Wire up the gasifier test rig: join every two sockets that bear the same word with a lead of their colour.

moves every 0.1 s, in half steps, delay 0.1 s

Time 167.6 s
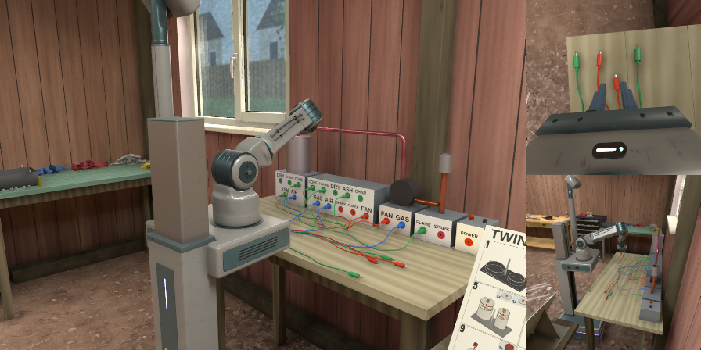C512 R459627685467587537575500566026e538529618

hold
hold
R501510504500502500503
R500522510500504500500
R500532510500504500500
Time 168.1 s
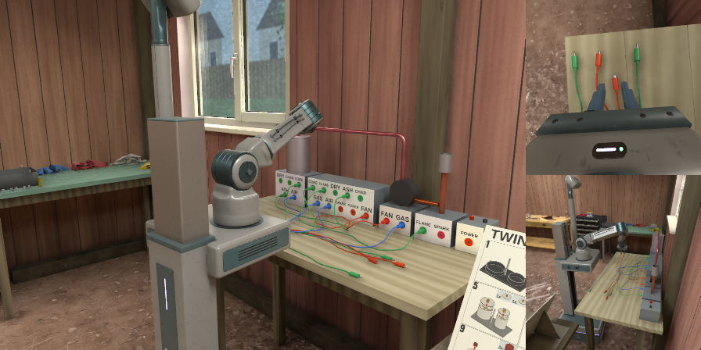C512 R459629686467587538576500565029e537531619

R501534507500504500500
R501532504
R501528502
R500520500e504520505
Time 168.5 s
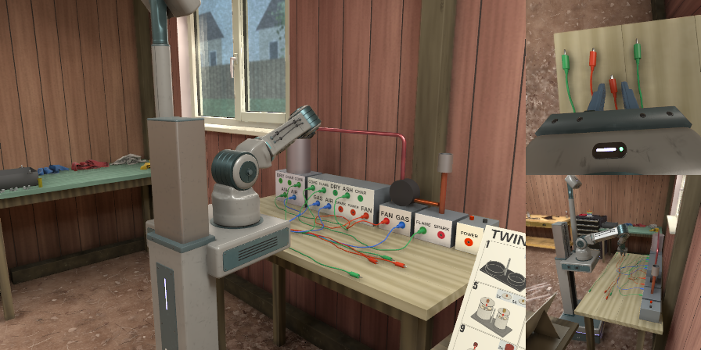C512 R460636687468587538577500564029e537535622

R500512500e507520502
R500506500e501508502
Re503506500
R500506500500500500471
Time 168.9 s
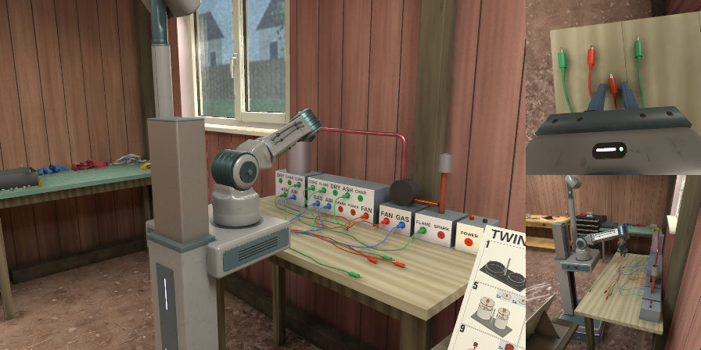C512 R459637687468586539577500564029e538538622

hold
hold
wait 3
R502500499500500500504
R505490496
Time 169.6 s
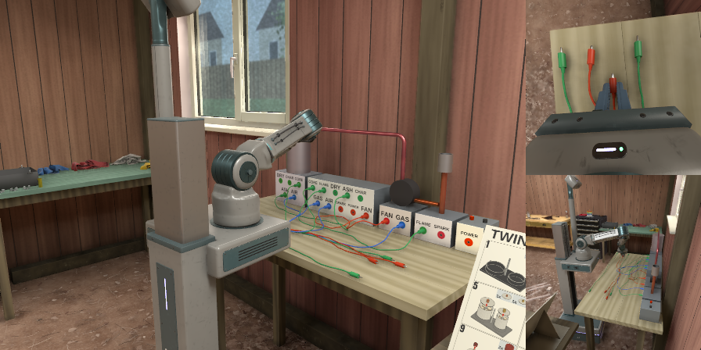C512 R460637687468586539577500564012e538538622

R514468492498504501500
R524448486500510500500
R538432480500518500500
R551424475500524500500e521434440
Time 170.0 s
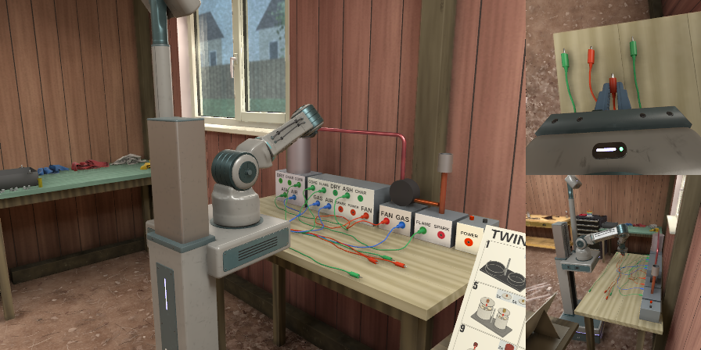C512 R463629685470586541580500560012e540528616

R565424469500530500500e524434427
R577432465500534500500e524436420
R585446463500536500500e521444417
R590462462500536500500e521454420
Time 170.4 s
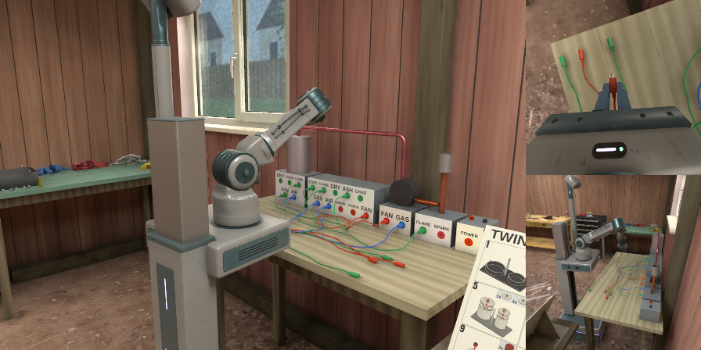C512 R478614678480586547592500540012e545514599

R594478461500536500500e519466424
R596486460500538500500e520476428
R597494459500538500500e519482431
R597498459500536500500e518486432
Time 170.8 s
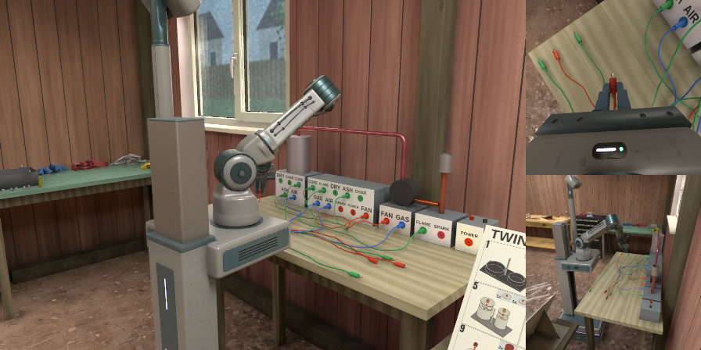C512 R498610670493586550599500513012e549509583

R599500457499536498500e515490435
R598500456499538498500e513492436
R596500457500538500500e510492439
R596502457500538500500e508494443
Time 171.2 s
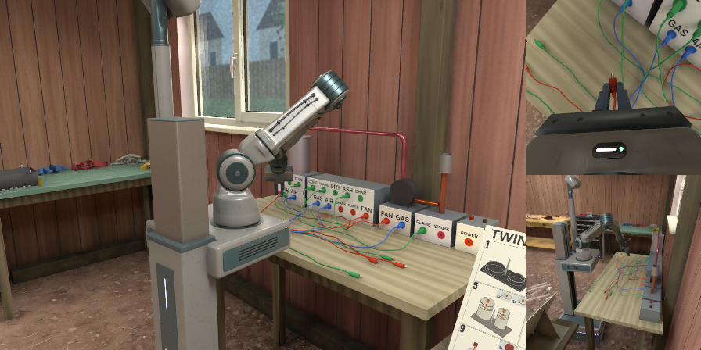C512 R520610661507586550599500485012e552507569

R596504454500538500500e508498445
R594508454500536500500e509502450
R592518452499536498500e514512456
R592530455499538498500e520524464
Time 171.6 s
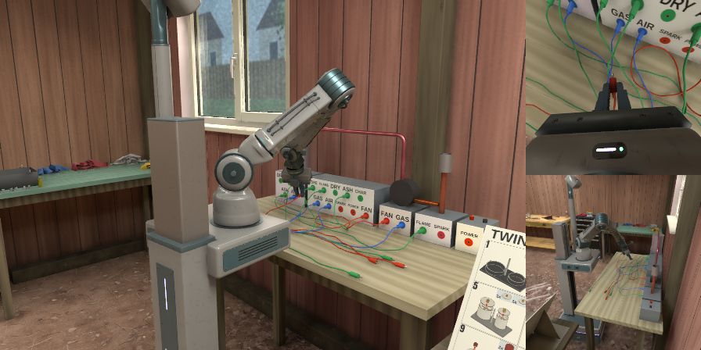C512 R540611651520586546591501459012e554507558

R590542459500536500500e527538473
R590552465500536500500e534548481
R587556475499534498500e533554494
R580554485499530498500e530554502
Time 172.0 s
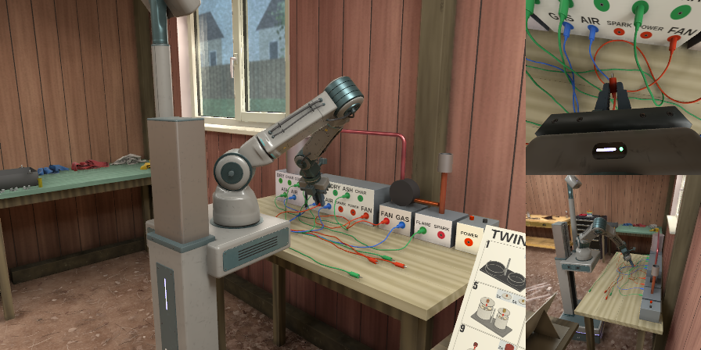C512 R560620643532586539577501436012e561517553

R565544495499522498500
R550534502502516499500
R533522507502510499500
R519512505
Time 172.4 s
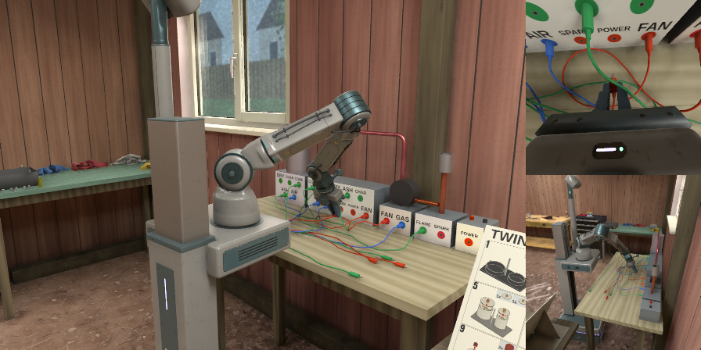C512 R573629642538586534566501425012e565525555

R508504504
R501500502
hold
hold
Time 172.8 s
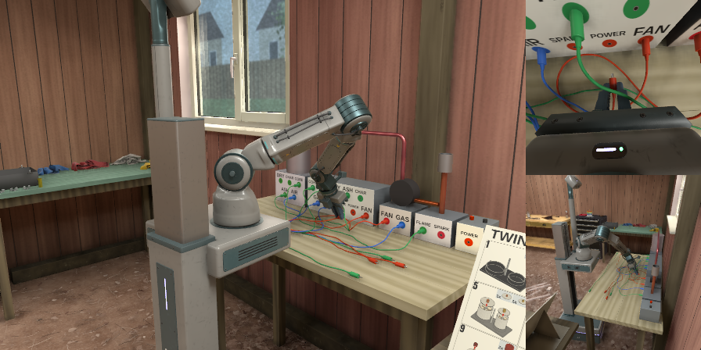C512 R575630643538586533565500424012e565525555

hold
R509498508
R518496516e500504510
R528496526e501506514
R534494530e501506517
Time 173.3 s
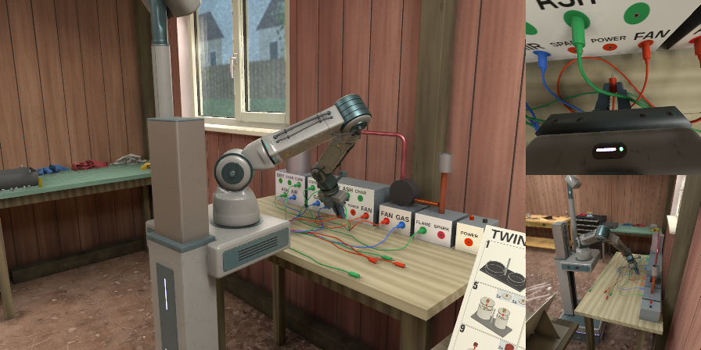C512 R577630645538586533565500424012e565526557

R532496528e501504517
R526498523e501504517
R522500521e502508516
R519500518
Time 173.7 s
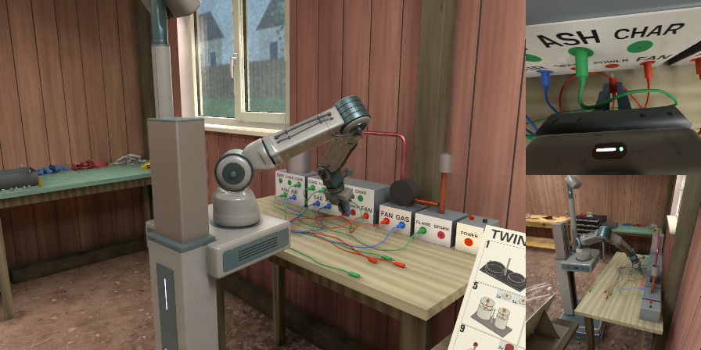C512 R584629651538586534565501424012e565527561

R518500516
R517500515500500497500
R519498518503500495500
R519498518505500493500
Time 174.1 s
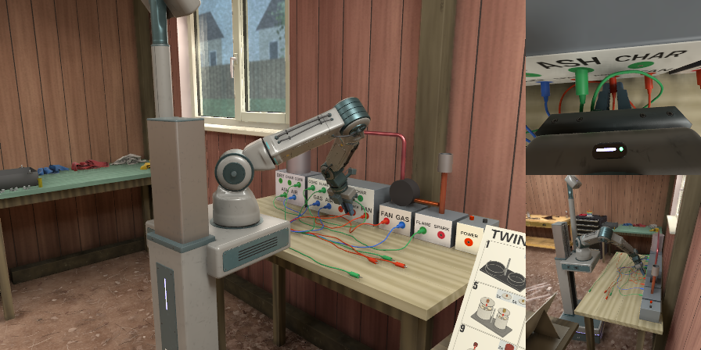C512 R587629653539586534565500424012e566528562

R522496521
R524498524
R524498524505498493500
hold
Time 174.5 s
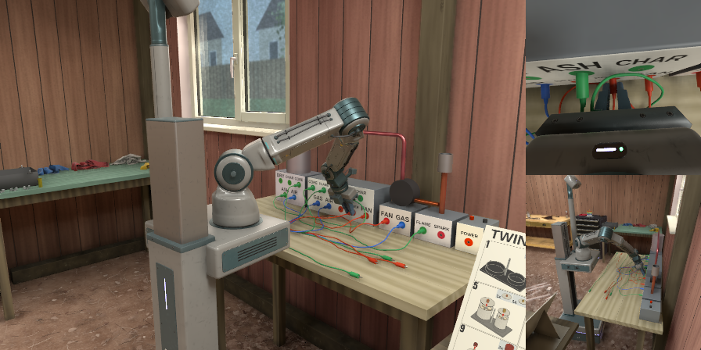C512 R587629654539586534565500424012e565528563

R522498521
hold
hold
R515498516505500496500e505510496
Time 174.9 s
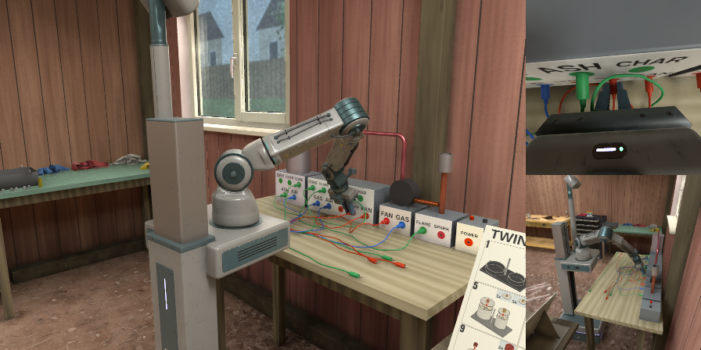C512 R587629654539586534565500424012e565528563

R509498511502500499500e503506495
R502498506500498500500
R497498500500498500500
R497498500500500500500
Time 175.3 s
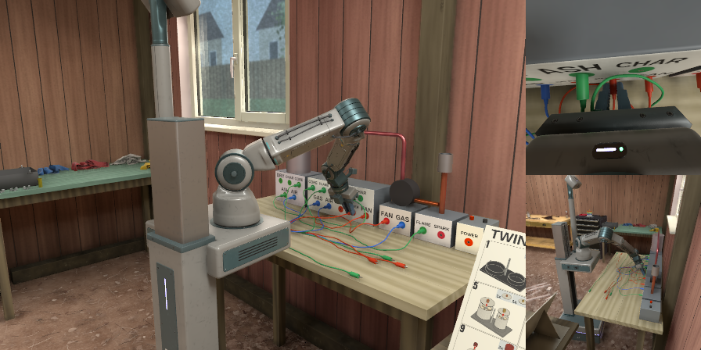C512 R587629654538586533566500425012e566528562

hold
R496498501
hold
R496498501500500500510
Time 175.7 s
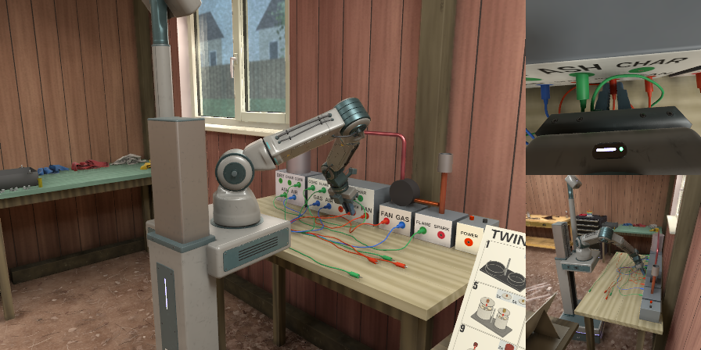C512 R587629654539586533565500424012e566528563

hold
hold
hold
R499500498498500501504
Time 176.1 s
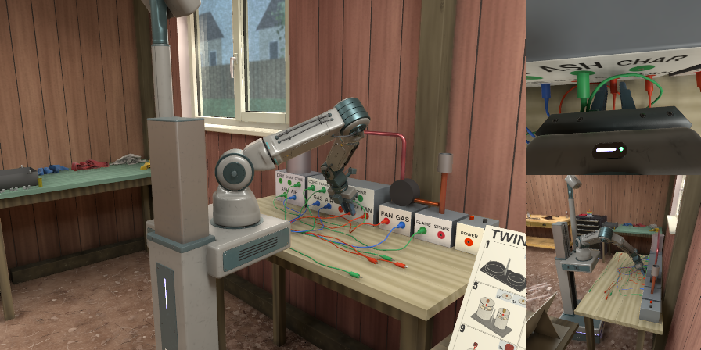C512 R587629653539586533565500424022e565528562

R496496495
R491488492500500500500
R481478479500504500500
R472468461500508500500
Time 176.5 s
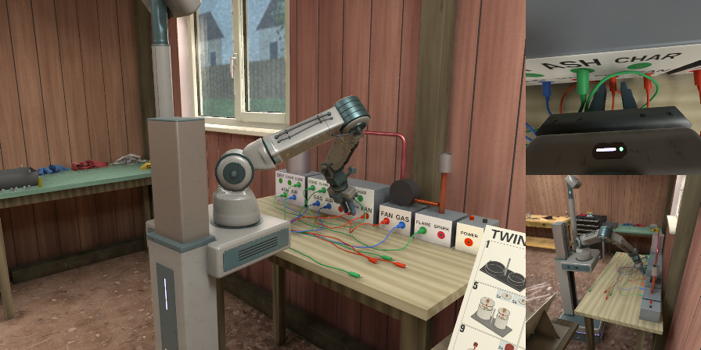C512 R585627651538586533565500424026e564525561

R470458442500516500500e479454461
R469450425500522500500e472446448
R473450411500530500500e465442446
R481454405498534501500e461440447
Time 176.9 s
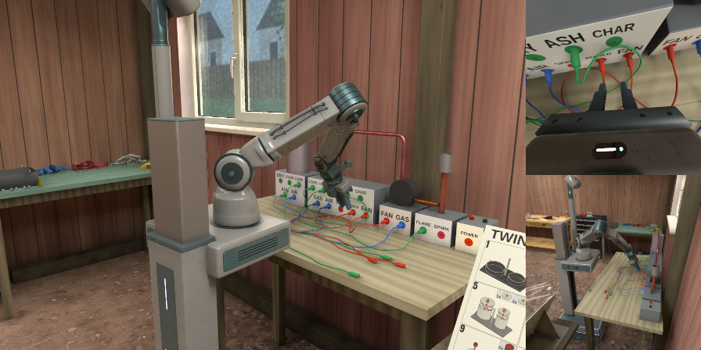C512 R579617636543586527552501415026e558513551

R494462405498536501500e460448450
R508470407500538500500e463458453
R523480413499538498500e471470460
R535486421497538500500e477480467
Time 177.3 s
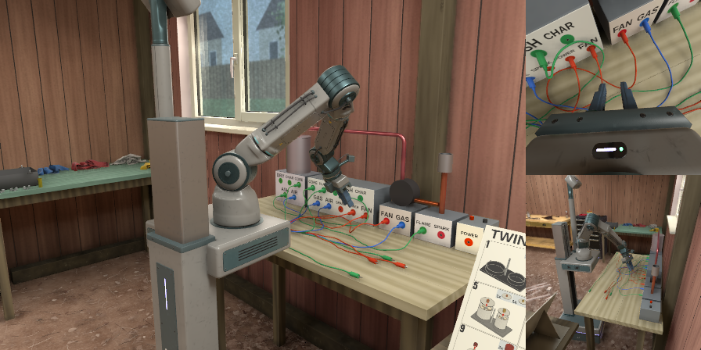C512 R580610616549586514527501404026e551504540

R540492425498536501500e482486471
R540496425500536500500e485490471
R538496422500538500500e488494472
R535500419498538501500e488496472
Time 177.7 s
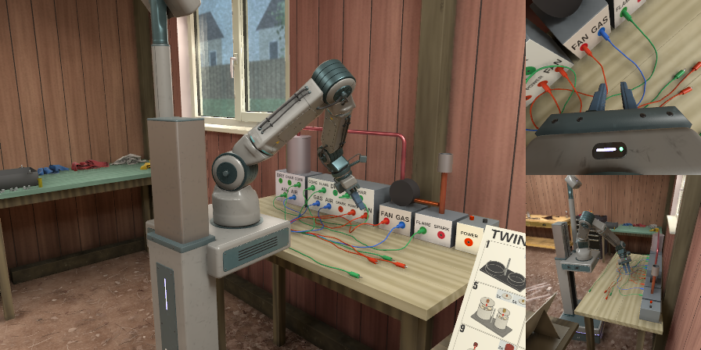C512 R588609600550586500500500400026e547502534

R530500415498538501500e486494473
R525502412499538498500e485494471
R521504410499536498500e486496470
R518510410500536500500e488500469
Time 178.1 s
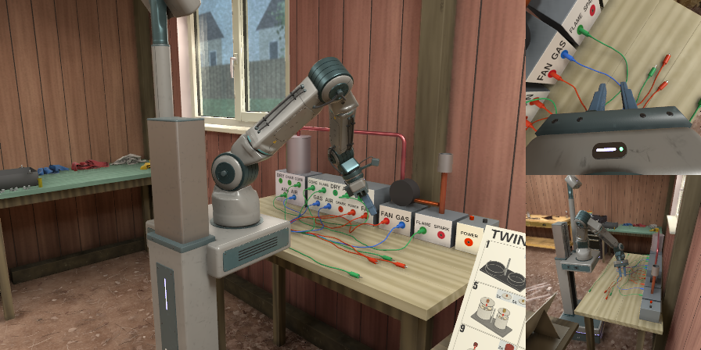C512 R594610581548586486472500404026e544501527

R516516408500538500500e492504471
R515524406498538501500e498512471
R515532409498536501500e505520471
R515540412499536498500e512528470
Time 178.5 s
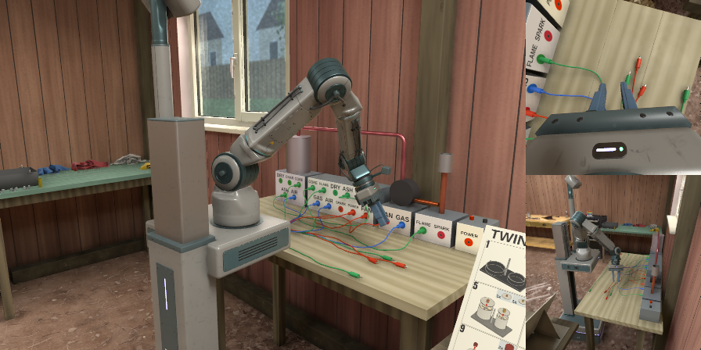C512 R598615561542587473447500415026e544503521

R515542419499534498500e516532472
R514544425500532500500e516534475
R513540439500526500500e514532479
R510534454500518500500e512528483
